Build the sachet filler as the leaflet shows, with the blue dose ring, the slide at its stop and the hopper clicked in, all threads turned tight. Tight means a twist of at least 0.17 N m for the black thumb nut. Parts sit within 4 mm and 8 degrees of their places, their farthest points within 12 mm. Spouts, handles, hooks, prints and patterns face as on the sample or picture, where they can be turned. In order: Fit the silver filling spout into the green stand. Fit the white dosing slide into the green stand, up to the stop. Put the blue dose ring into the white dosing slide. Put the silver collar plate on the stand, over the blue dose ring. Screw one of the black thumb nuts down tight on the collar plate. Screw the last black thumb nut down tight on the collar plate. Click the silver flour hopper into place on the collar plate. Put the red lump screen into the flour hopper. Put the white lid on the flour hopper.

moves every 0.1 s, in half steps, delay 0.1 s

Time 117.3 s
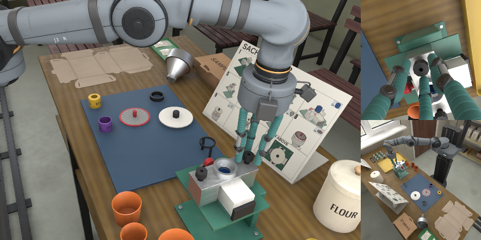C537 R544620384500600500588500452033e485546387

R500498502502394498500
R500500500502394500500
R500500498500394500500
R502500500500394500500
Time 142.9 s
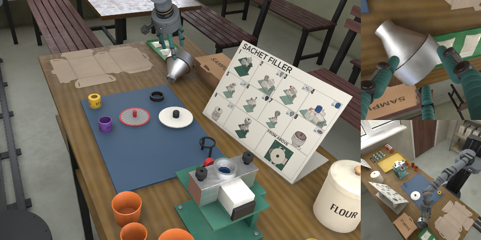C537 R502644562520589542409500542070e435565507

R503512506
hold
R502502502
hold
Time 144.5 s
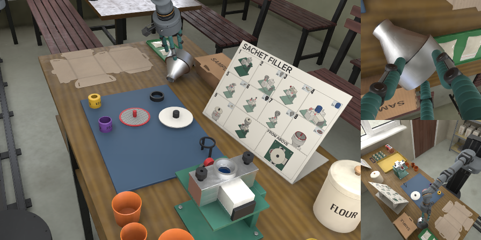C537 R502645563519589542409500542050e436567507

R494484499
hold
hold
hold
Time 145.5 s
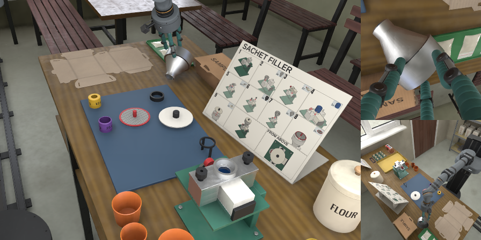C537 R501643563519589541409500542050e435564508

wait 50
R489492493500492500500
R476486486500484500500
R464486480500476500500
R451492475500468500500
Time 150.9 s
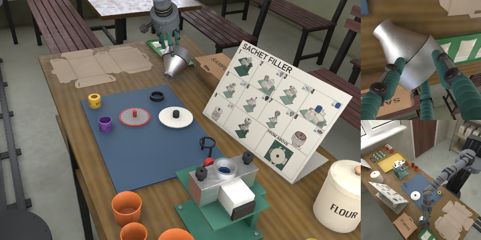C537 R497641560515589544405500531050e434559507

R444496470500460500500e490472485
R440498468498456500500
R438498467498456502500
R438498467498456502500
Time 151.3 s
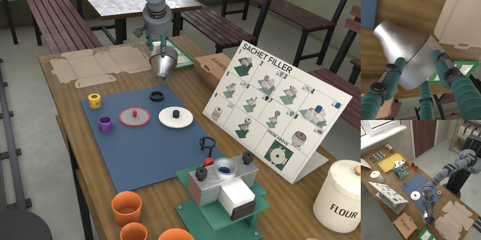C537 R484640554501589546400501501050e432552504

R440498466500456500500
R438500467500454500500
R438500467498454502500
R440498468498456502500
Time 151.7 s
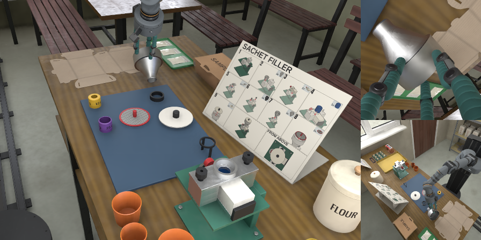C537 R471640547486589543405501467050e431547501

R442500468498456502500
R442500468498454500500
R442498468500454500500
R444498470500458502500
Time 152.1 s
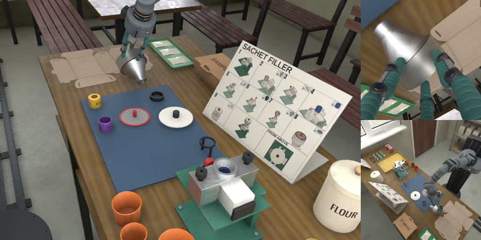C537 R460640541474589537419501441050e431544500

R451504473498462502500
R457508479498466500500
R472516485500478500500
R485522492500488500500
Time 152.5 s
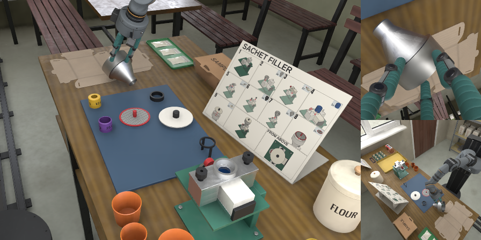C537 R450642536465589528438501422050e430541501

R493520495
R500514498
R500506500
hold
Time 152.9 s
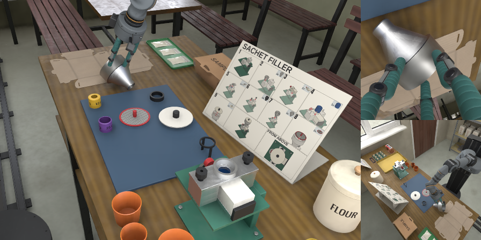C537 R449646535464589527440501420050e430544501

hold
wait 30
R500498500500500500540
R500496500500500500540
R500496500500500500540
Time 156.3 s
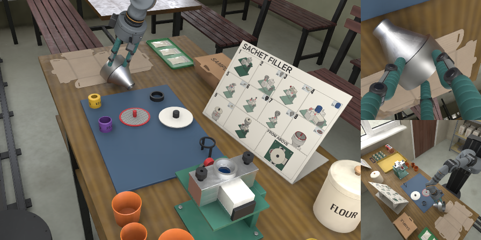C537 R449645535464589527440501420052e430543502

R500496500500500500540
R502484498498500498540
R504470498493502495540
R495470507484506484540e449454528
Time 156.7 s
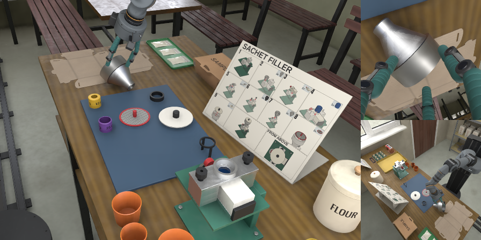C537 R449643534466590526440500420082e428540502

R484480518477510472540e421450549
R473490527470512467532
R471494529468514465500
R473498529470514465500
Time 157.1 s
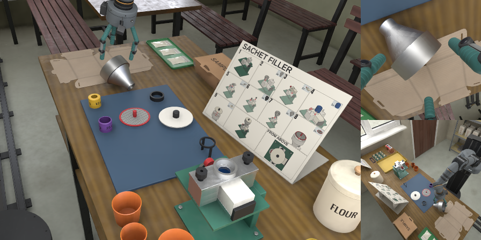C537 R445639539486598511434499425118e410530514

R473500527472512463500
R473502527472512461500
R475502527472514461500
R479506524474514461500
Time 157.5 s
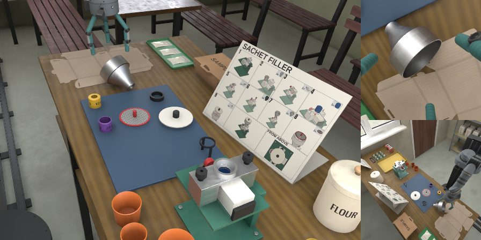C537 R439639544514599491426504432128e391528527

R482512522475512458500
R484516518475512458500
R486518516475512458500
R491522513477510456500e440582555
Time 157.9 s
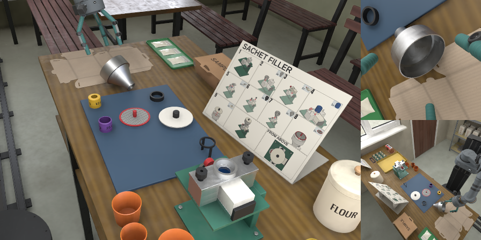C537 R435641549539587471422515439128e376539540

R493524511479510454500e441594551
R495528507481510454500
R496530504481508456500
R500530502484506462500
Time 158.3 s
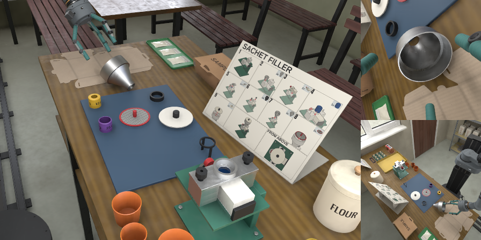C537 R434647551561565455425531442128e366560550

R504526500487504469500
R502518498492502481500
R500510498497500488500
hold
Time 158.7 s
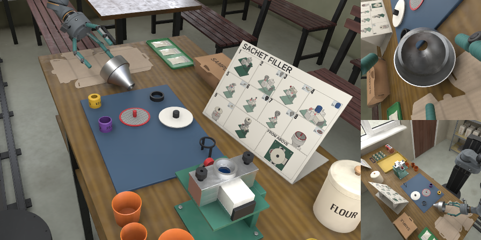C537 R434651551570549448429540441128e364572553

hold
hold
R500502500
R502504500498500500500
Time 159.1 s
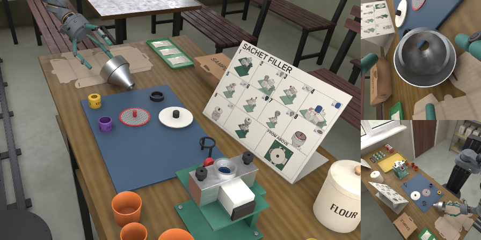C537 R434652551572547448430541441128e363574553

R506512495
R513522493498500498500
R524526483498502498500
R532526476
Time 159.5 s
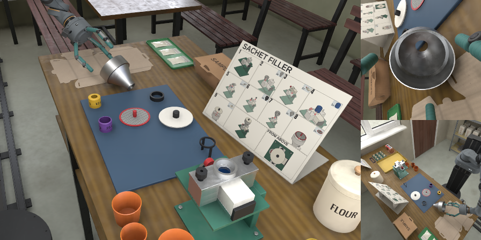C537 R437656549572545447430541441128e366579552

R530522479
R522516483500498500500
R515510488
R511506491
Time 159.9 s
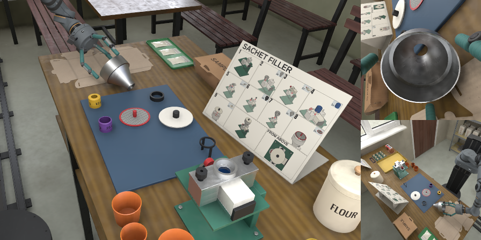C537 R442659545572545447431540440128e370581551

hold
R502502500
hold
hold
R500500500500500500460
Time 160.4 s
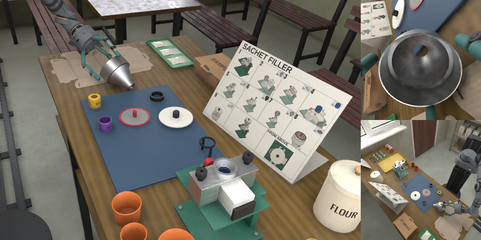C537 R443660544572545447431540440128e371582550

R502500500500500500460
R502500500500500500460
R502500500500500500460
R500500500500500500460
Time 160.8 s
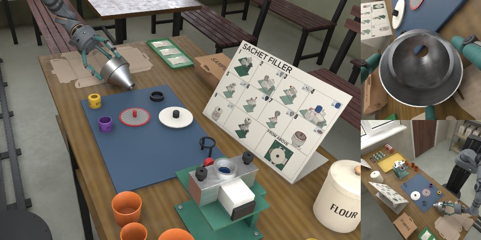C537 R443660544572545447431540440116e371582550

R500500500500500500490
R500500500500500500490
R500496500500500500490
R500480500
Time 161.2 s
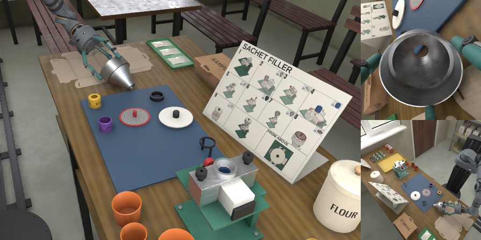C537 R443660544572545447431540440116e371582550

R502458498502500500500
R506434485506504501500e496428486
R513420472512506503500e501406476
R525422451520512502500
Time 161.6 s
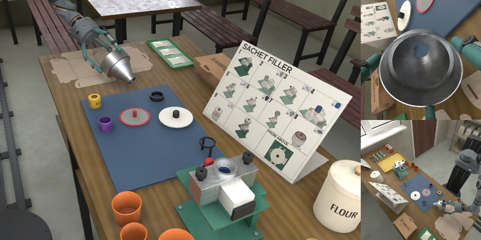C537 R445647541570549449429543444116e371566547

R535430434528516503500
R540440425533518504500
R538442425533518506500
R538444425529520507500
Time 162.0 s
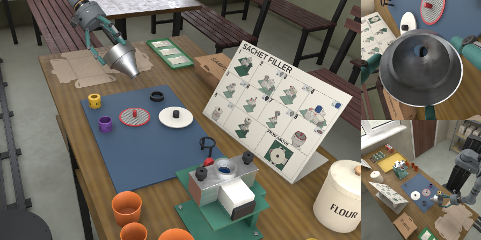C537 R452634528564562454423551461116e375548537

R538446427529522507500
R540450427529522507500e526438429
R540450427529522507500
R540448427529522507500
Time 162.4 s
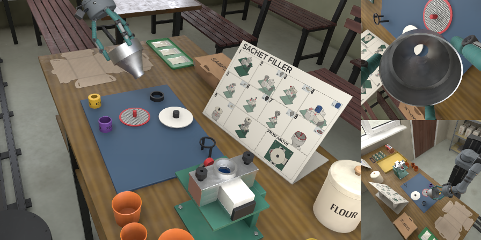C537 R462621510552577462415552489115e383528517

R540450427529522509500
R540454427527524509500
R541454429525524509500
R539452429525526511500
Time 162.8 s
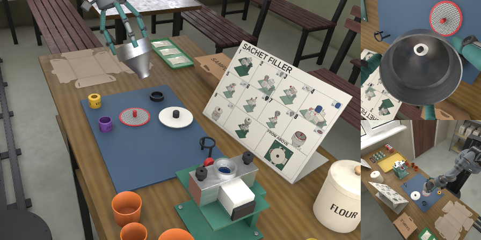C537 R470611494540587471412545515115e392517503

R538452427525526511500
R540454427523526512500
R540456427524526514500
R541458429522526514500
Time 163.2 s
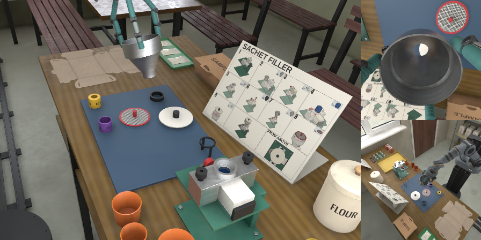C537 R478602480528594479413534537115e400513493

R540458427520528514500
R538460427520528514500
R538464427520528514500
R538472427518528516500
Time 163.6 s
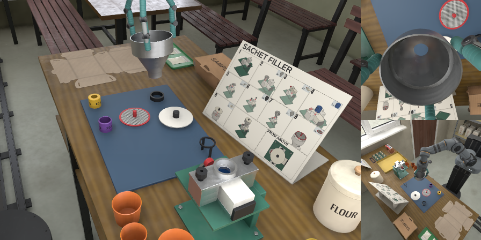C537 R487592462511599492422514561115e420515474

R537480432516526514500
R528498445511520511500
R518512462507514509500
R508514483504508504500
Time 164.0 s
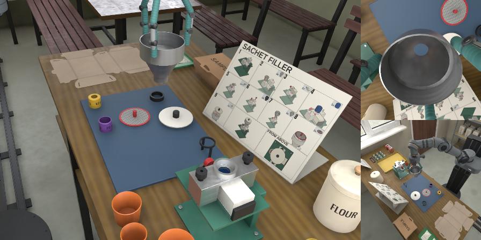C537 R493591450500600500432500573115e435523458

R504512496e508516495
Re500510504
R498500500498500500500
R500498498
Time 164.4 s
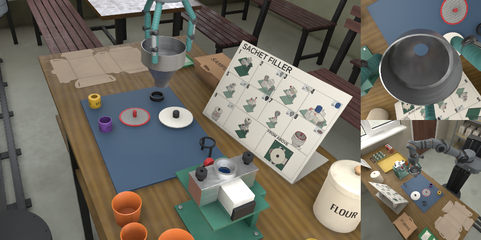C537 R494592450501600501432500574115e436525458

hold
hold
hold
B500497500
